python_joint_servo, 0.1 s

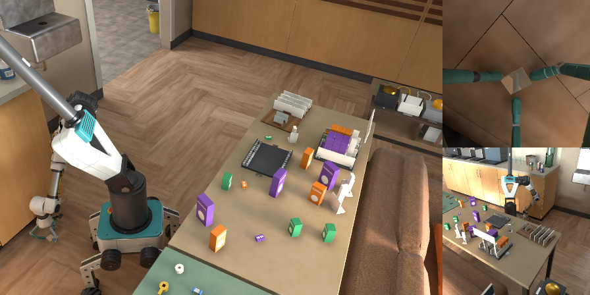R joints 61 30 -104 65 38 -36 -4, 486 -216 -11, 0 1 -100, 26 96 1, 47, tips 0 -30 168, 26 15 168, -26 15 167. Torso joints 16. Base. Camera -166 1171 1781, -15 -76 -63, -99 12 8
arm.servo_j([1.069, 0.518, -1.815, 1.130, 0.663, -0.623, -0.072])
arm.gripper.move(0.047)
arm.move_thumb(0.000, -0.030, 0.168)
arm.move_index(0.026, 0.015, 0.168)
arm.move_middle(-0.026, 0.015, 0.167)
torso.move(0.016)
base.move(0.000, 0.000, 0.000)

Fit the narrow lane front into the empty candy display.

arm.servo_j([1.063, 0.492, -1.816, 1.086, 0.678, -0.618, -0.078])
arm.gripper.move(0.046)
arm.move_index(0.026, 0.015, 0.167)
arm.move_middle(-0.025, 0.014, 0.168)
